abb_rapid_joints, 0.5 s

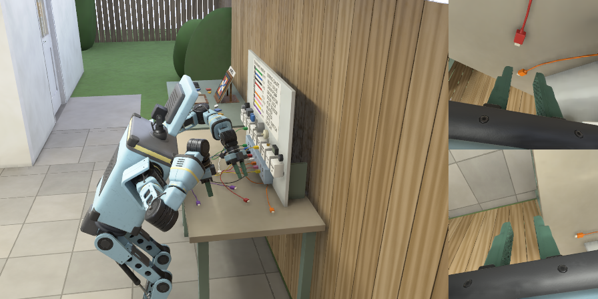R joints 148 84 -72 131 -65 114 -128, 320 -378 254, 21 0 -98, -1 100 0, 30. L joints 136 28 -102 105 -87 50 -158, 530 -12 127, 28 -50 -82, 85 52 -3, 30. Torso joints 375. Base. Camera 145 -1975 1160, 13 90 -41, 99 -15 0
T_ROB_R: MoveAbsJ [148.2,84.2,-72.3,130.8,-64.5,113.9,-128.0], vmax, fine, tool0;
T_ROB_R: g_MoveTo 29.7;
T_ROB_L: MoveAbsJ [136.3,27.6,-101.5,105.3,-87.2,49.5,-158.2], vmax, fine, tool0;
T_ROB_L: g_MoveTo 29.6;
Set_torso [374.9];
Set_base [0.0,0.0,0.0];

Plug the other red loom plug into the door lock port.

T_ROB_R: MoveAbsJ [148.0,84.4,-72.5,131.0,-64.7,113.7,-128.1], vmax, fine, tool0;
T_ROB_L: MoveAbsJ [130.9,25.3,-103.4,104.2,-90.5,44.8,-162.2], vmax, fine, tool0;
Set_torso [376.7];
Set_base [0.2,0.0,0.0];
